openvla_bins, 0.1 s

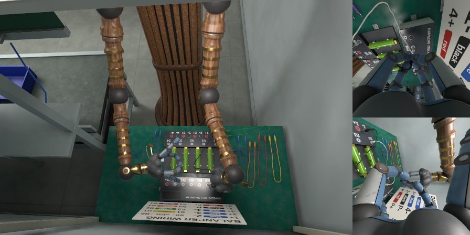R 25 229 1143, 97 -16 19, 25 51 -82, 21, tips 0 -20 163, 144 0 160, 0 20 163, -146 0 157. L 222 354 1194, -10 38 92, 52 81 -27, 6, tips 0 11 178, 13 0 178, -1 -14 177, -13 0 178. Base. Camera 1466, -10 -39 -92

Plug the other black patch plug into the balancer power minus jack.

128 128 128 128 128 128 27 128 128 128 128 128 128 128 128 128 128 128 128 130 134 139 130 129 128 0 128 128 128 128 128 128 128 128 128 128 127 128 128 128 128
